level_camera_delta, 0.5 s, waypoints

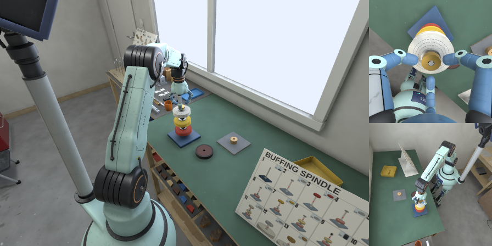R -55 597 931, 0 100 0, 85 0 -52, 48, tips 0 -32 132, 28 16 132, -27 16 132. Base. Camera 824, -4 61 79, 100 6 0

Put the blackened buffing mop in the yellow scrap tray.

R500494498500500500498t500503500i498499500m502499500 B500500500
